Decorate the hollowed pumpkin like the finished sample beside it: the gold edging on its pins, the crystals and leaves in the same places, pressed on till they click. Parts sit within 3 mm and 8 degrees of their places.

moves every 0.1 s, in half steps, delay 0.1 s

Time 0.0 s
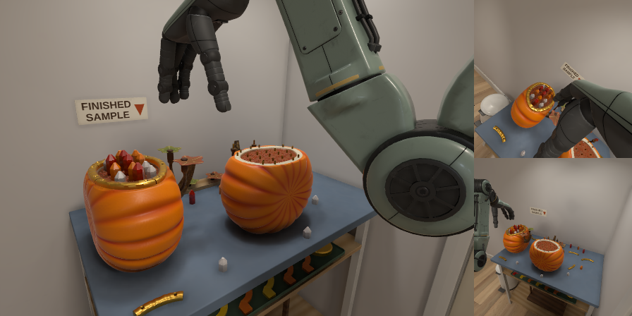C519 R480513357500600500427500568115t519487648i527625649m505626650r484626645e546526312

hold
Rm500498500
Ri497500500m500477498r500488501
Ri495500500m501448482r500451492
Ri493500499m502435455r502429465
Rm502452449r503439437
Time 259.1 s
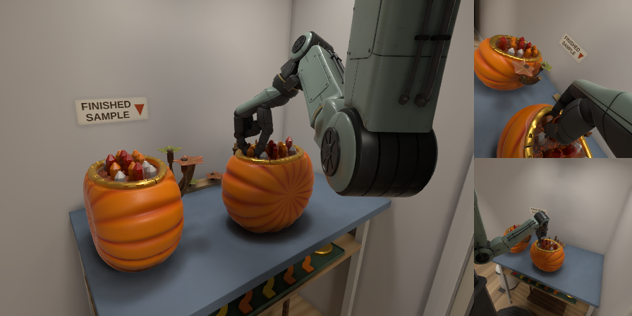C519 R508550413500600500412500547003t519540648i521571650m508554576r486552567e538524323

R500518500
R498518499
R500518500
hold
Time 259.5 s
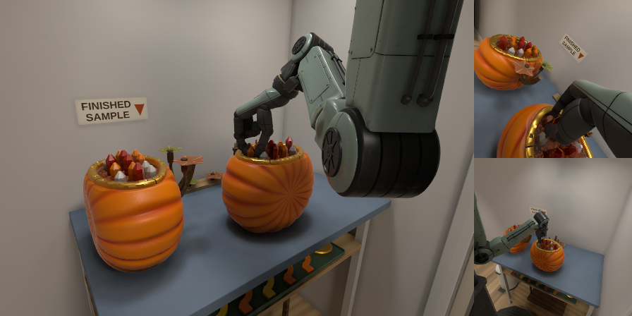C519 R508551413500600501412499547003t519540648i521571650m508554576r486552567e538524323

hold
R500508500t501513496i502487496
R500502500t500503499i500497499
R500502500t500499500i500501500
R500498500
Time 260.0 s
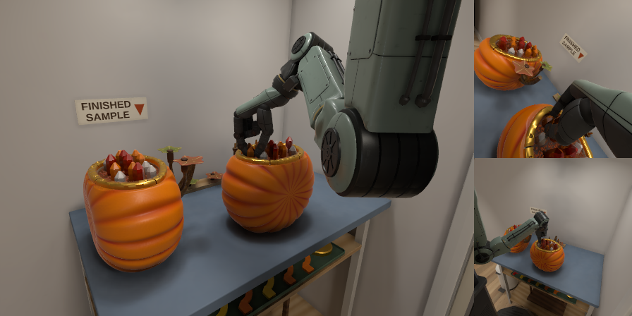C519 R508551413500600500412500547004t519539648i521572650m508554576r486552567e538524323

R501478498t500499500i500501500
R500456500
R500454500
R500468500i499502500m500499505r500498504
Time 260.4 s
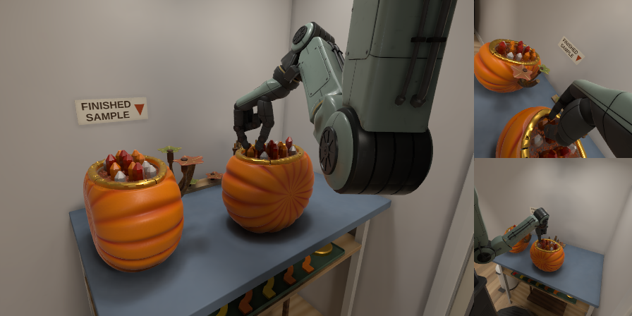C519 R508545413500600501412499547006t519538648i521573650m508554576r486552567e538524325

R500482500t500499500r501497507
Rm500499509r501497508
R500500500i500501500m500500507r501499507
Rr500500505
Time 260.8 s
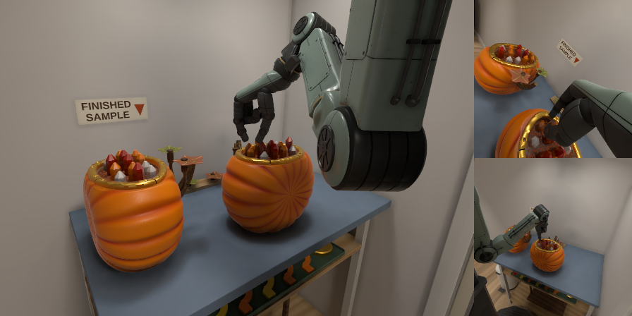C519 R508541413500600500412500547007t519537648i521575650m508552583r487549575e538524327

Rm499500503r500500504
Rm499500503
hold
Rm500500502
Ri500501501
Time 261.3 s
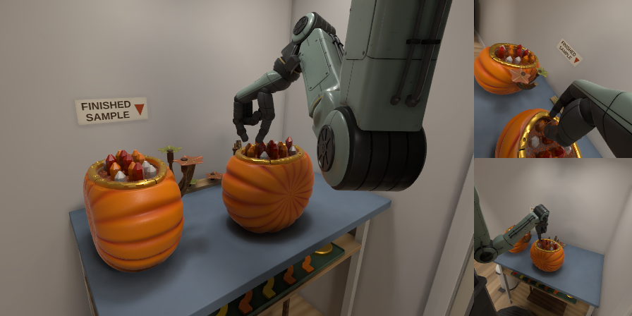C519 R508541413500600500412500547007t519537648i521576650m508552588r487549580e538524327

Rt500494502i499508502
Rt500479504i498523503
Rt501467503i499534501
Rt501458498i500536498
Rt500468496i500528495
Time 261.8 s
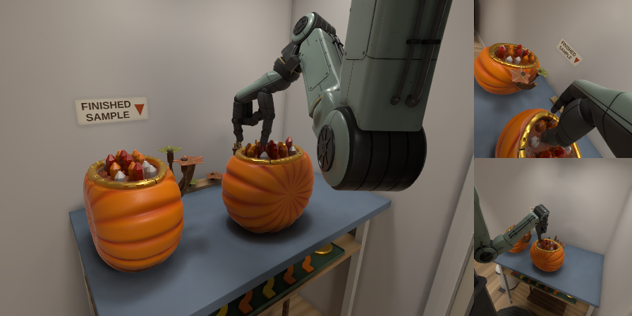C519 R508541413500600500412500547037t519519652i519597653m508552589r487549580e538524327

Rt500481496
hold
hold
hold
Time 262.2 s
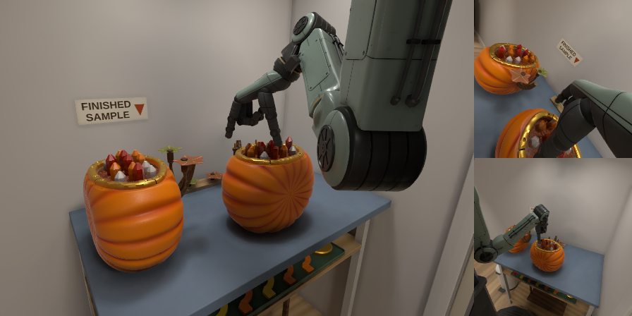C519 R508541413500600500412500547082t519488648i519625648m508552589r487549580e538524327

hold
R474492515500510500500t500503501i500491502
R445488532499522502500t500507501i500488502
R423492547499536502500t500510501i500486501
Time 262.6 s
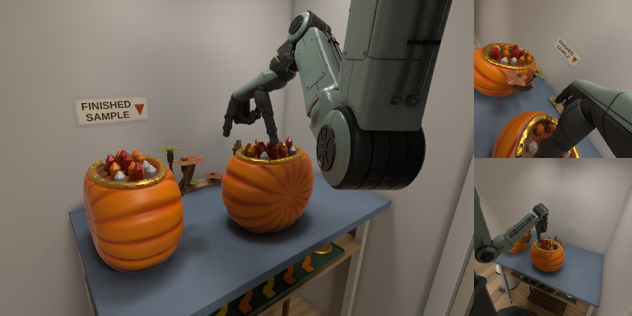C519 R505540415500600500414500551079t520488648i519620649m508552589r487549580e538524328

R415502559501550503500t500511500i500488500
R422520565503560504500t500510500i500489500
R438538569504564505500t500510500i500490496
R458550571504566505500t500510500i500489490
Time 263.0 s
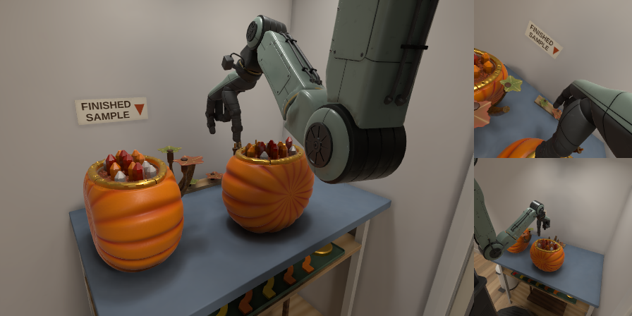C519 R488543428498600500440499580058t520502649i520604650m508552589r487549580e536524333

R472556574504566505500t500510496i501490485
R481560574505564503500t500511489i502491484
R488560575505562503500t501511484i502491490
R490560574506560501500t502508484i502491495
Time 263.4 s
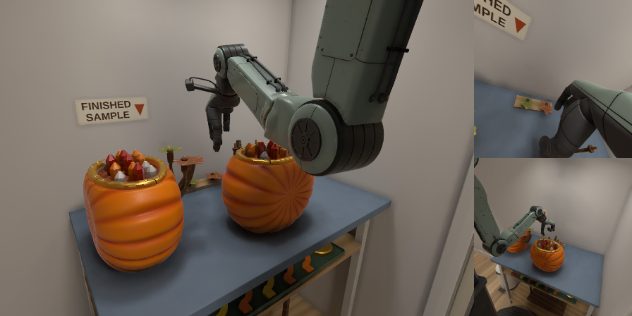C519 R482554442497600502479498598039t520514645i521591635m508552589r487549580e532523339

R491558572506558501500t502508489i501491499
R492556570506550501500t501509495i501495500
R493556569505540498500t500510498i500497500
R494554567504534497500t499502502
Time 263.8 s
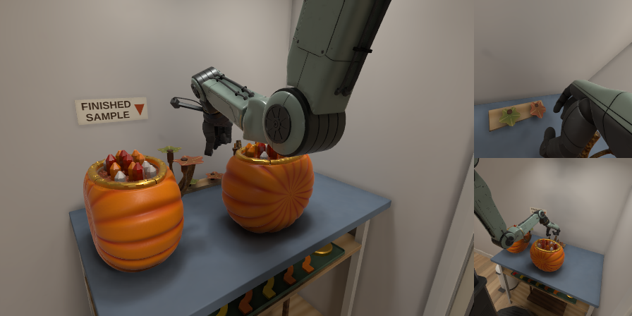C519 R480568460498600506525495597021t522527629i523581630m508552589r487549580e523520351

R495552565503524499500t500500499i501494498m500500498r500500498
R495552565t500499500i500499500m500501500r500499500
R495550561t501504499m500500501r500500501
R497542553502502501500r500500501
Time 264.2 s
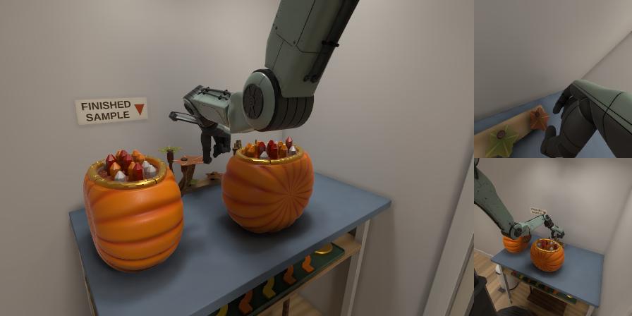C519 R479579473499600507538494592017t522529629i524577629m508552588r487548579e515514365

R499536545t500502499i500498499m500499500
R500528534t500499500i500501500m500501500
R499516522t500501500i500501500
R500506509
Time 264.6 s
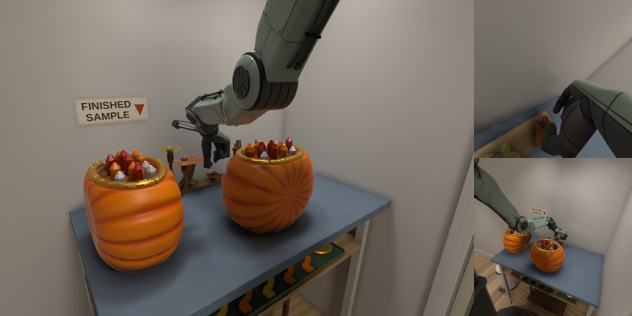C519 R478587483499600507539493592015t522531628i523579630m508552589r487548580e511507376

hold
Rm500499500
R500500500
hold
hold
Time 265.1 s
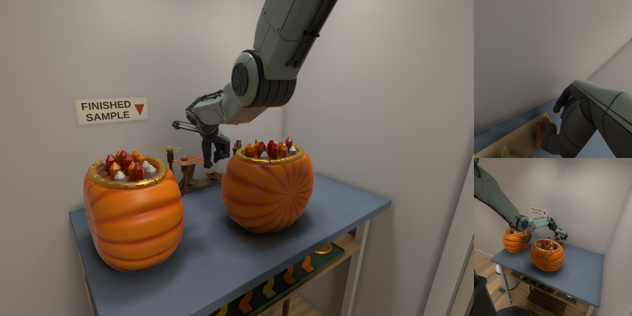C519 R478587484499600508539493592014t522533629i523580630m508553590r487548580e510506378

hold
R499518502501500498500
R497534501
R496538500
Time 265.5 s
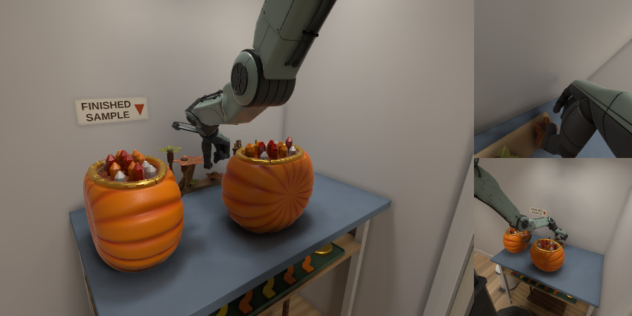C519 R478589484500600508539493592014t522533629i523580630m508552590r487548580e509505379

R498534499
R500524500
R500514500
R500506500
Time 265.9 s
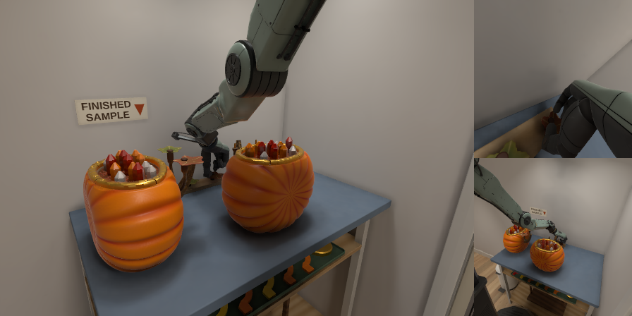C519 R478597484500600508539493592014t522533629i523580630m508552590r487548580e507502383

hold
hold
Rt500501500i500499500
Rt500504500i500496500
hold
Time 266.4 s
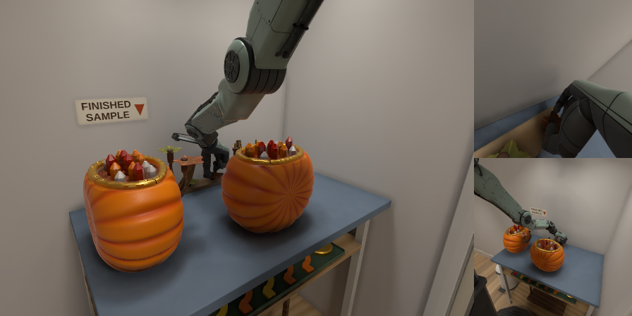C519 R477597484500600508538492592014t522533628i523580630m508552590r487548580e506501384

Ri500496501
Rt500502501i500496501
Ri501495501
Rt500501501i501495500
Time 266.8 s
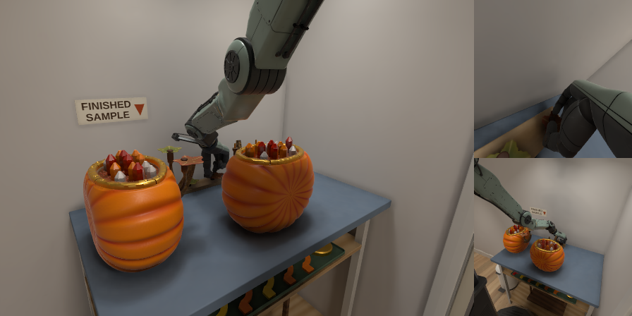C519 R477597484500600508538492592007t522538628i524575631m508552589r487548580e506501384

Rt500502500i501495500
Rt500502500i500495500
Rt500503500i500495500
Rt500503501i499500500
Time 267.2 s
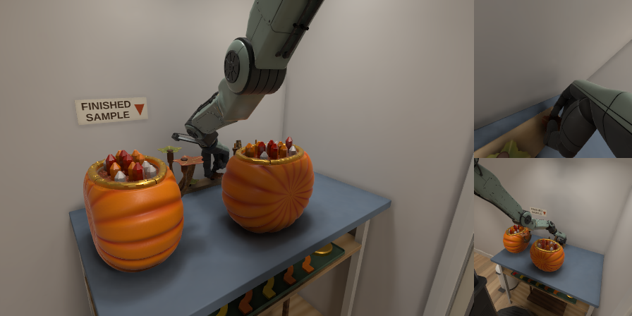C519 R477597484500600508538492592001t522540628i525569631m508552589r487548580e506501384

Rt500499500i500499499
Rt500502499i501496498m500500498r500500498
Rt500504498i501493497m500500496r500500496
Rt500505498i501493497
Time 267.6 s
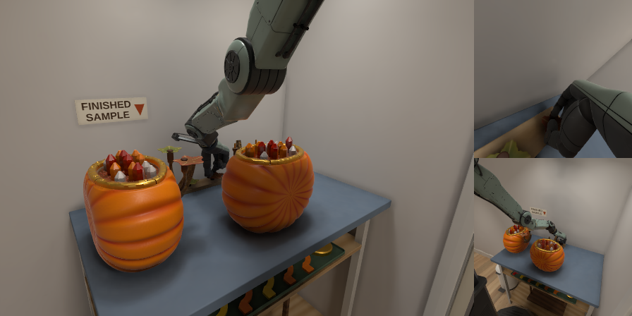C519 R477597484500600508538492592001t522540628i524568631m508552589r487548579e506501384

Rt501507497m500500496r500500496
Ri502493496m500500496r500500497
Rm500500496r500500497
Rm500500496r500500497
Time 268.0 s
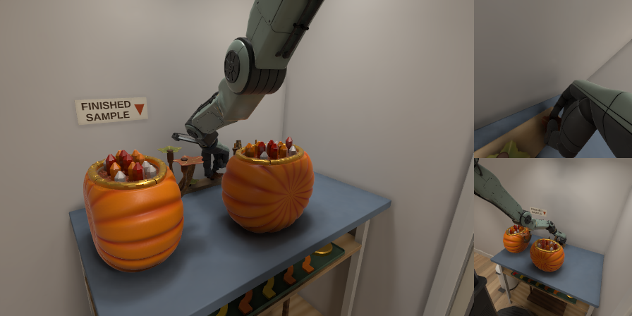C519 R477597484500600508539492592000t522540628i524568631m508552585r487549575e506501384

R501500498500498500500
R501486498500492500500m500500496r500501497
R503470499500488500500
R504460497500484500500
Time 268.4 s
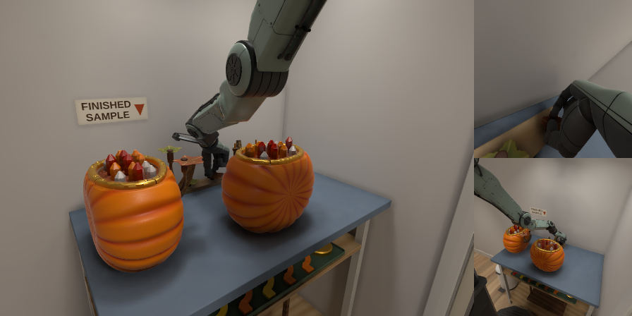C519 R478597484500600508537493592000t523540628i526568631m508552580r487549572e508503382

R510458494500478500500i500493497m500501498r500501498
R515456490500472500500
R515456488499468502500
R518456487499466502500m500501499r499502499
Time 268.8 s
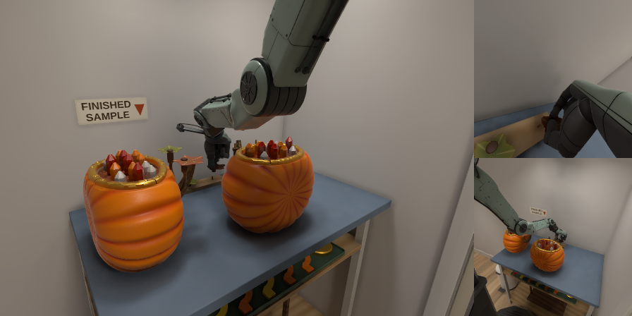C519 R479587483498600508520492598001t523540629i524568631m508553577r487550569e515511373

R521456486498462499500
R522456484498458499500
R522456484499456502500
R523458483499456502500
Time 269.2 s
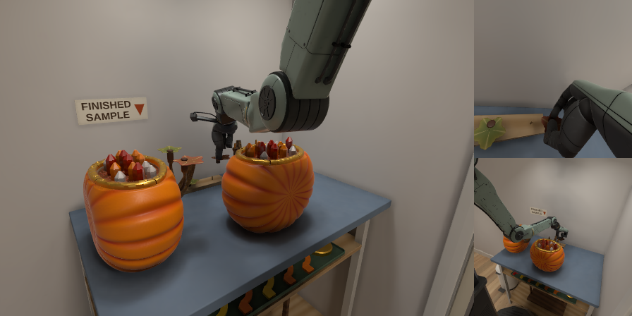C519 R484577479496600506492493599001t523540629i524568631m508554576r486552568e523515366

R523458483498454499500
R525456482498452499500
R528456481497450501500
R529454479497446501500
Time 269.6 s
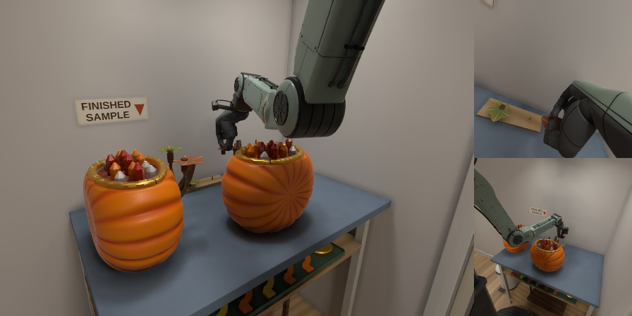C519 R489567475495600505458493591001t523540629i524568631m508554576r486552568e529517364

R533452477496442500500
R536452474496438500500
R540452471496438498500
R543456466496440498500
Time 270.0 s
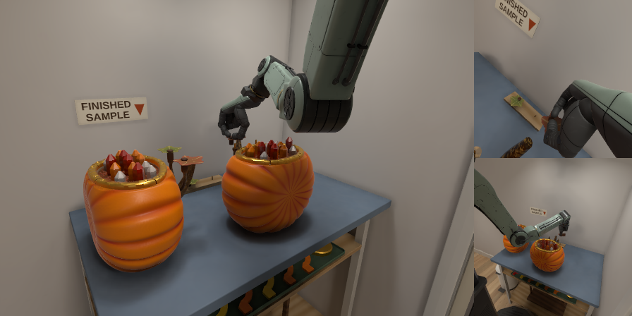C519 R495558471493600502428494569001t523540629i524568631m508554576r486552568e534515369

R546466461496442500500
R548474457496448500500
R546480456496454498500
R540482458496462498500
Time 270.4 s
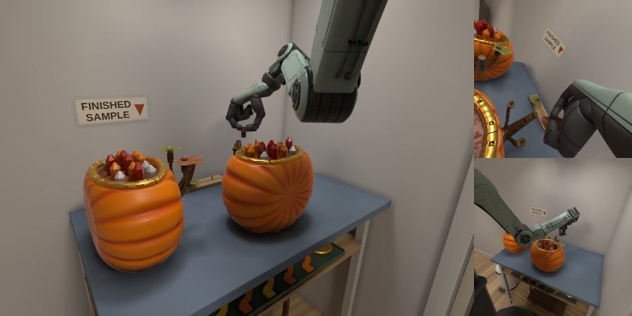C519 R505548461494600499404494526001t523540629i524568631m508554576r486552568e538512375

R533486459496468498500
R523496465496478498500
R514510478495490497500
R507516490
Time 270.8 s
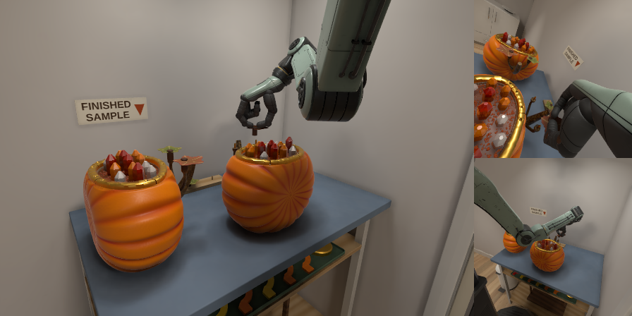C519 R512545453495600498400495503001t523540629i524568631m508554576r486552568e541512375

hold
hold
R500500500
hold
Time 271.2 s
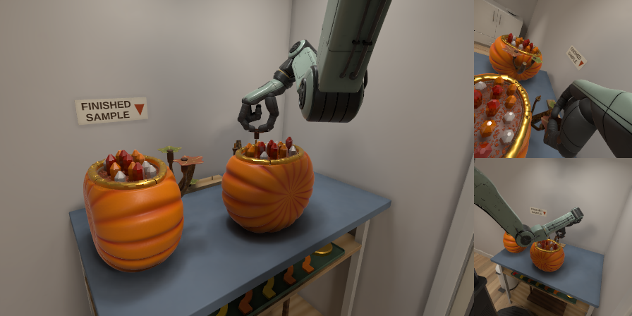C519 R514547451496600496400496501001t523540629i524568631m508554576r486552568e541512375

hold
R498502499500498500500
R498504499502492501500
R498506499502492501500
R498508499502496501500
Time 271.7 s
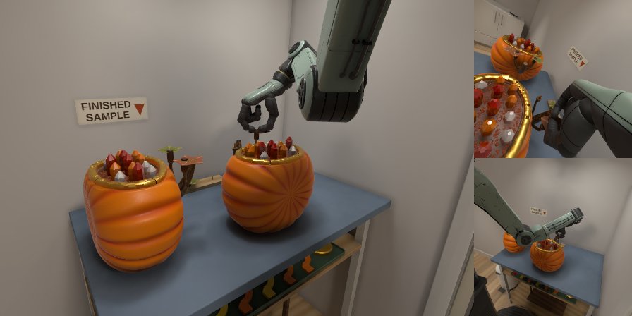C519 R513548451496600496400496499001t523540629i524568631m508554576r486552568e541512376

R500510500
R501512498
R501512498
R500512500
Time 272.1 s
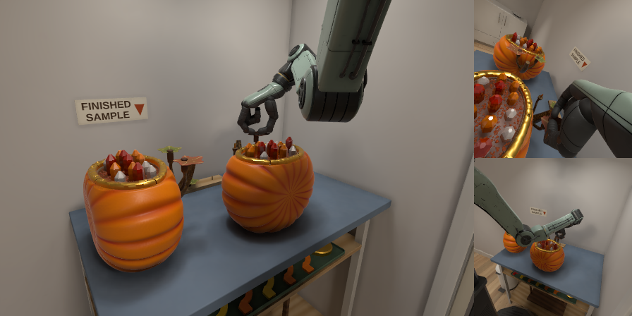C519 R513550451495600497400495497001t523540629i524568631m508554576r486552568e541512375

R500510500
R500510500
R500514500
R500516500
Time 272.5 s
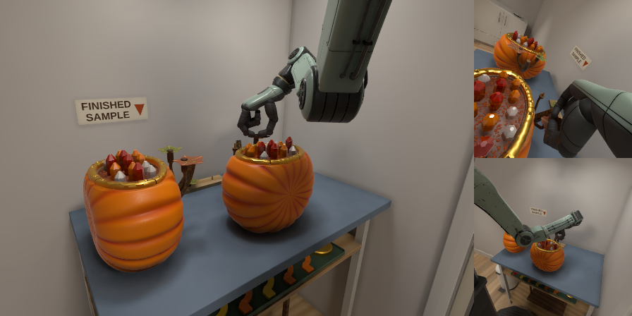C519 R513552451495600497400495497001t523540629i524568631m508554576r486552568e541512375

R500520500
R500522500
R499502502
R501500498
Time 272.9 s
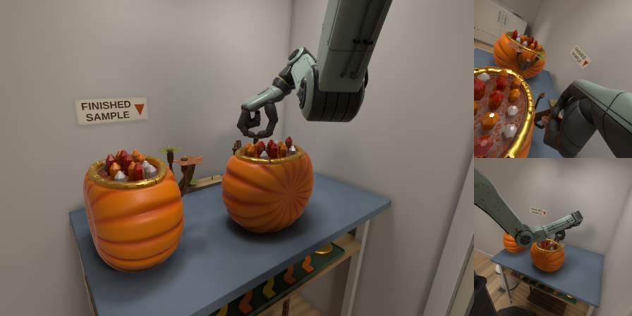C519 R513552451495600497400495497002t523540628i525568630m508554576r486552568e541512375

hold
hold
hold
hold
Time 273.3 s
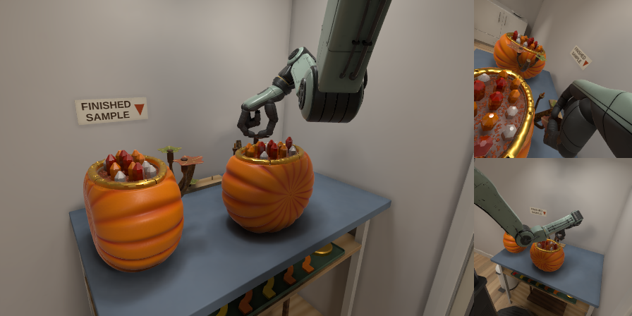C519 R513552451495600497400495497002t523540628i524567631m508554576r486552568e541512375

R500502500t500506498i501494497
Rt500502499i500498499
Rt500499500i500501500
R498498499
R487476502502494501500t500498500i500501500
R471458507504488502500t500498500i500502500m500500501r500500501
R434466517506478501500t500497500i499506500m500499505r500498504
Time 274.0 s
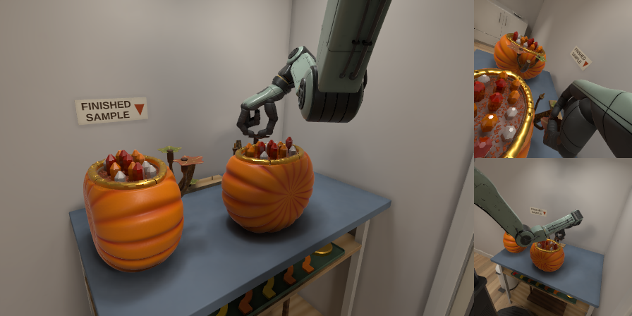C519 R512550451495600497400495495003t523539629i524568631m508554576r486552568e540512376

R399488528511470501500t500494501i499509500m500498508r500499506
R381502537514462503500t500496500m500498509r500499506
R380508538514458503500t500498500m500500507r501499506
R386508537513460505500t500501500m500500506r501498505
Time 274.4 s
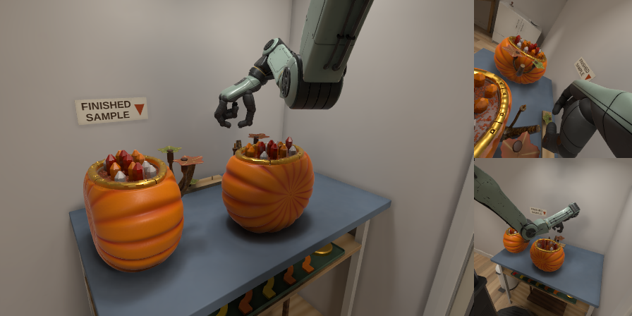C519 R493546457494600503404495473011t523534629i524576631m508552583r486551573e532506385

R394506534512462507500r501498505
R404506531511468508500r500499503
R415506528510474507500
R428506525506482506500
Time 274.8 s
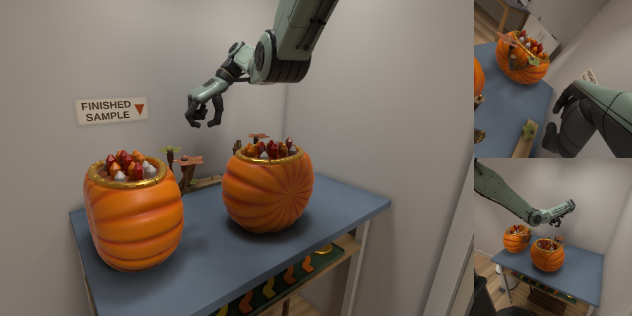C519 R469548465489599509416495447011t523535629i523578631m508552589r487548579e520494397

R441504521503488504500
R461504513
hold
R497500501502500501500
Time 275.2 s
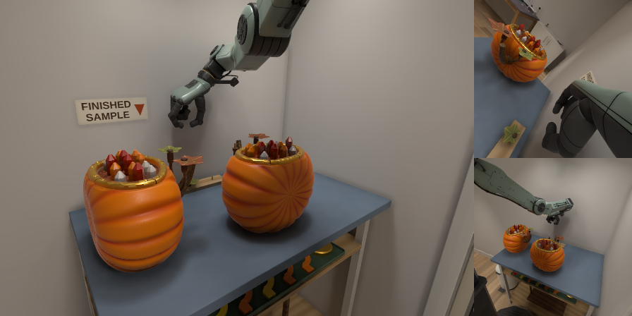C519 R456549469485598510422494438011t523535629i523578631m508552589r487548580e512481406

hold
hold
R500504500
R500512500e502516496
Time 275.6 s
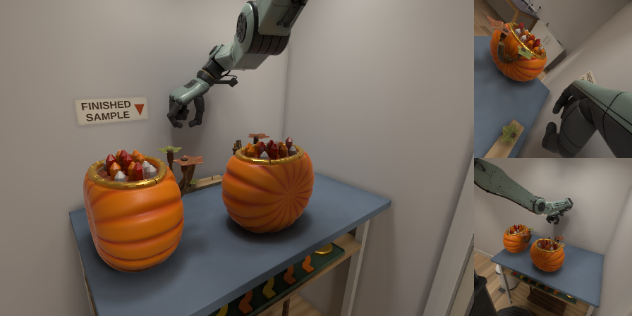C519 R455549469485598510422495438011t523535629i523578631m508552589r487548580e512481406

R500524500e501530498
R500536500e501540498
R500544500e501544498
R500554500e500544500
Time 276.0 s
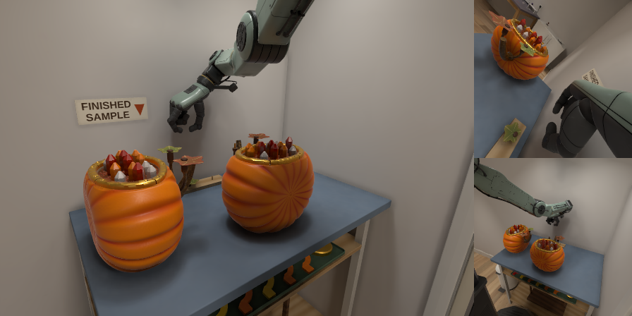C519 R455553469485598511422495438011t523535629i523578631m508552589r487548580e512487406

R500556500e500542500
R500548500e500542500
R500544500e501544498
R500540500e501546498
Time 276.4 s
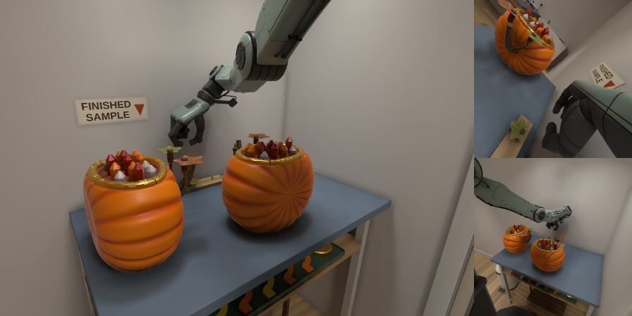C519 R455566469485598510422495438011t523535629i523578631m508552589r487548580e512496406

R500542500e501546498
R500544500e501544498
R500544500e501544498
R500542500e501544498
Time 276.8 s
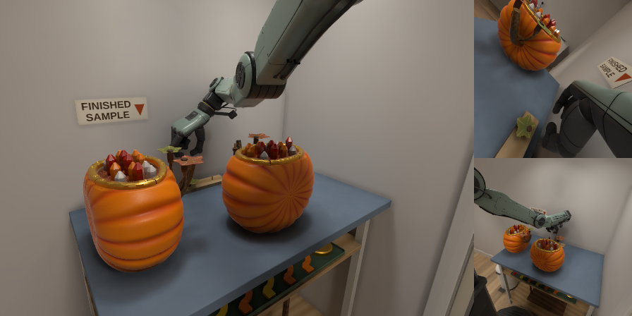C519 R455576469485598511422495438011t523535629i523578631m508552589r487548580e512506406

R500540500e501544498
R500538500e501544498
R500532500e502546496
R500520500e502532496
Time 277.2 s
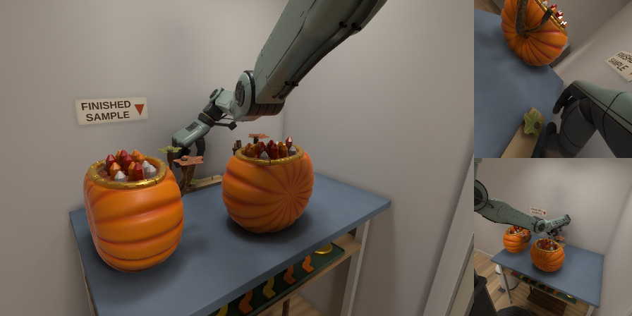C519 R455585469485598511422495438011t523535629i523578631m508552589r487548580e512516406

Re501510498
hold
hold
hold
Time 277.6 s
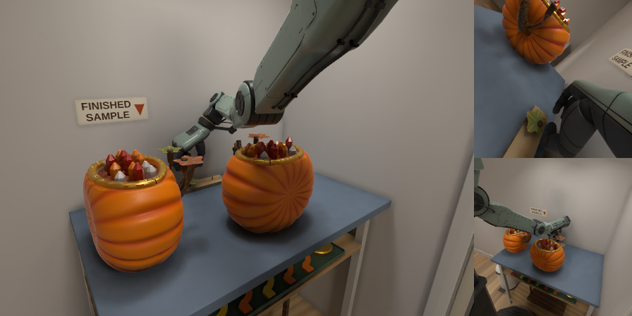C519 R455587470485598511422495438011t523535629i523578631m508552589r487548580e512520406

R500518500t500499500i500501500
R501536498t500498500i500502500
R501538498
R502532501
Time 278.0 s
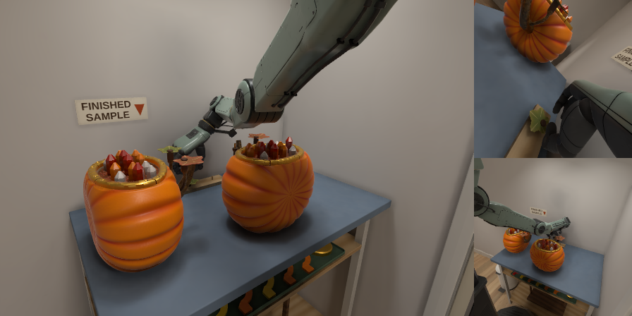C519 R455591469485598510422494438012t523534629i523579631m508552589r487548580e511519406

R500524500
R500516500
R500508500
hold
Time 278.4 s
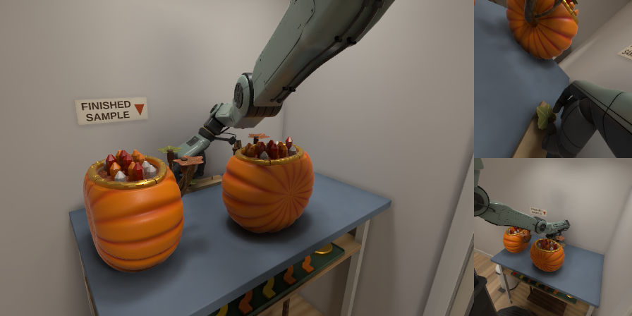C519 R456596469485598510422494438014t522533629i523580631m508552589r487548580e511516408

hold
hold
Ri500499500
Rt500504500i500496500
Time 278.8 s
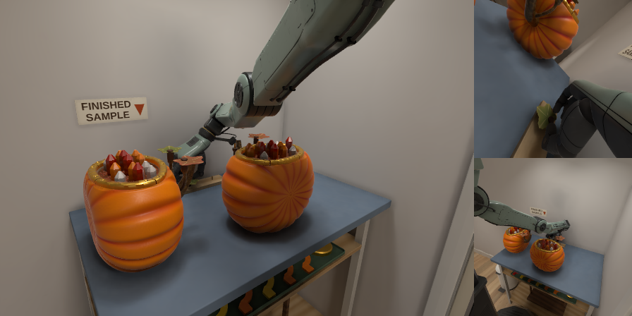C519 R456597469485598511422495438013t522533629i523580631m508552589r487548580e511516408

Rt500505500i500495500
Ri500495500
Ri501495500
Ri501495500
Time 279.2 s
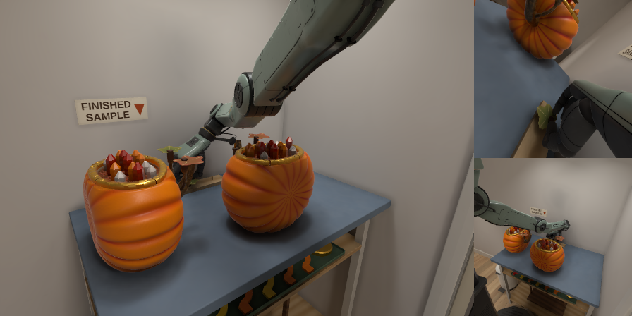C519 R456597469485598511422495438007t522538628i524575630m508552589r487548580e511516408

Rt500501500i501495500
Rt500502500i500496500
Rt500503500i500496500
Rt500503501i500496501
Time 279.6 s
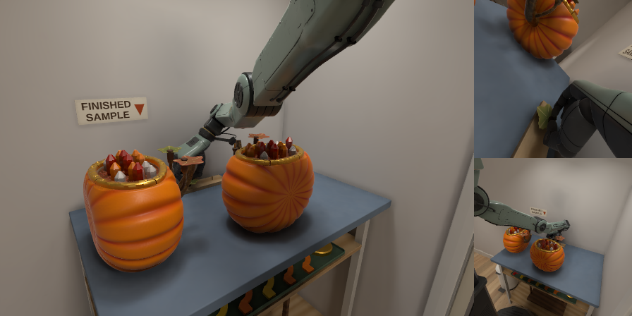C519 R456597469485598510422495438002t522539628i525569630m508552589r487548580e511516408

Rt500499500i500501500
Rt500502499i500499499r500500499
Rt501504497i501496497m500500497r500500497
Rt501506497i501494497m500500496r500500496
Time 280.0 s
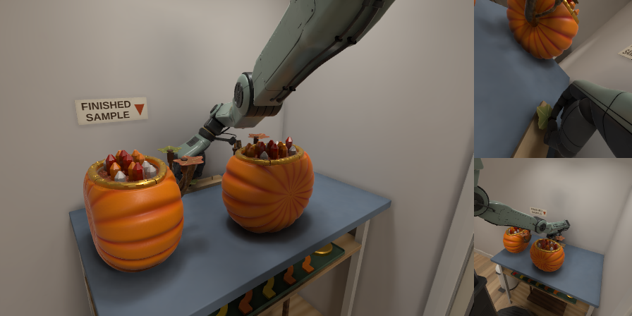C519 R456597469485598510422495438001t522540628i525568630m508552589r487549579e511516408

hold
Rm500500496r500500497
Rm500500496r500500497
Rm500500496r500500497
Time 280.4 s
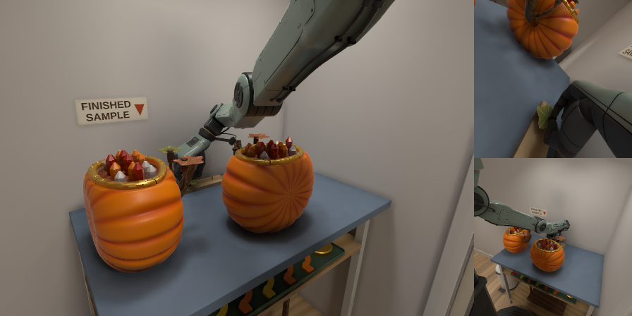C519 R456597469485598510422495438000t522540628i525568630m508552585r487549575e511516408

Rm500500496r500501497
R500500500m500500496r500501497
R497482501
R498456499m500501497r500501497
